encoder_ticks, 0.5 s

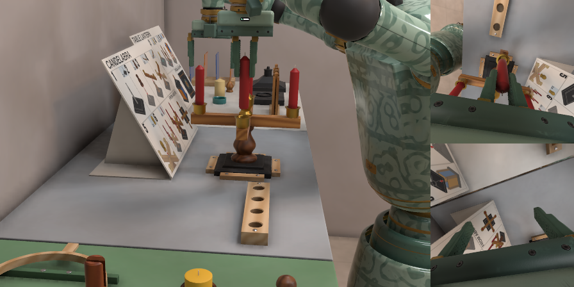R joints 130 62 -96 103 -121 126 -73, 517 -340 201, 0 0 -100, -94 34 0, 110. L joints 127 28 -84 96 -116 129 101, 511 104 252, -1 0 -100, 97 -25 -1, 20. Torso joints 169. Base. Camera 732 1191 432, -14 -95 -29, -99 14 1
3527,2754,951,3215,672,3479,1216,110,3496,2362,1090,3138,727,3515,3194,20,169,0,0,2048

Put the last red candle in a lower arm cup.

3527,2754,951,3214,672,3478,1216,110,3479,2364,1093,3149,722,3501,3209,0,169,0,0,2048
